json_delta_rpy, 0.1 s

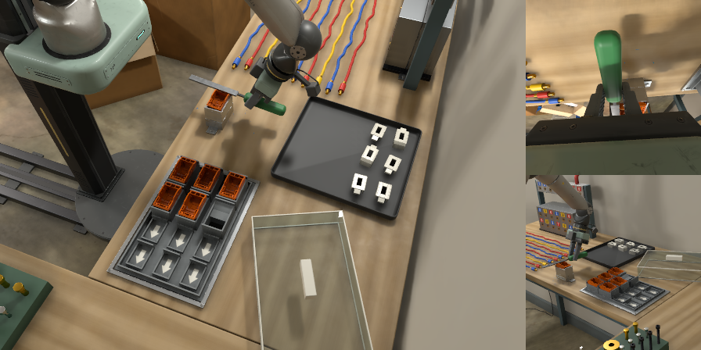R 506 4 68, -47 0 -89, 0 -100 1, 25. Base. Camera 774 -690 814, -19 54 -82, 94 35 2

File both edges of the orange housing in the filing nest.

{"arm": {"position": {"x": 9.6, "y": -1.0, "z": -0.4}, "rotation": {"roll": 0.0, "pitch": -0.4, "yaw": -0.1}, "grip": 0.18}}
